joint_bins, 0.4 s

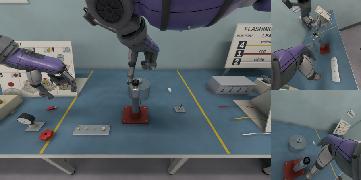R joints 155 15 -100 101 87 -103 120, 509 -19 237, 0 1 -100, 76 -65 0, 71, tips 15 -12 123, 16 106 124, 6 43 76, -10 40 66. L joints 142 77 -90 116 114 -69 -22, 450 235 203, 0 1 -100, -49 87 0, 32, tips 15 -14 124, 15 -79 126, 6 -44 74, -10 -40 65. Torso joints 310. Base. Head 0 40. Camera 202 0 420, 77 0 -64, 0 -100 0

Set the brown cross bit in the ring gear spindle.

126 140 127 140 120 135 118 155 128 137 129 127 120 129 128 128 128 128 128 128 128 128 128 128 128 128 129 85 128 128 128 128 128 128 128 128 128 128 128 128 128 128 128 128 128 128
